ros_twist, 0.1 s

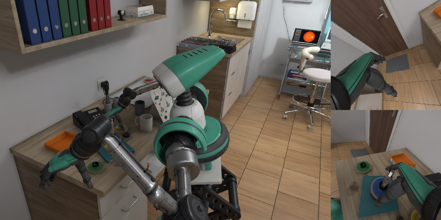R 462 -176 138, -12 33 -94, 94 35 0, 96, tips 15 -12 123, 24 106 124, 6 106 125, -10 40 66, -21 39 60. L 354 480 373, 0 0 -100, -100 0 0, 96, tips 15 12 123, 21 -106 124, 4 -106 125, -13 -107 122, -28 -104 102. Base. Camera 12 1020 914, 12 -88 -46, -99 -15 3

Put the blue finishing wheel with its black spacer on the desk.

right_twist: {linear: {x: 0.002, y: 0.003, z: -0.135}, angular: {x: 0.00, y: 0.00, z: 0.00}}
right_gripper: {position: 0.096}
right_thumb: {thumb_x: 0.000, thumb_y: 0.000, thumb_z: 0.000}
right_index: {index_x: 0.000, index_y: 0.000, index_z: 0.000}
right_middle: {middle_x: 0.000, middle_y: 0.000, middle_z: 0.000}
right_ring: {ring_x: 0.000, ring_y: 0.000, ring_z: 0.000}
right_little: {little_x: 0.000, little_y: 0.000, little_z: 0.000}
left_twist: {linear: {x: 0.000, y: 0.000, z: 0.000}, angular: {x: 0.00, y: 0.00, z: 0.00}}
left_gripper: {position: 0.096}
left_thumb: {thumb_x: 0.000, thumb_y: 0.000, thumb_z: 0.000}
left_index: {index_x: 0.000, index_y: 0.000, index_z: 0.000}
left_middle: {middle_x: 0.000, middle_y: 0.000, middle_z: 0.000}
left_ring: {ring_x: 0.000, ring_y: 0.000, ring_z: 0.000}
left_little: {little_x: 0.000, little_y: 0.000, little_z: 0.000}
cmd_vel: {linear: {x: 0.000, y: 0.000}, angular: {z: 0.00}}
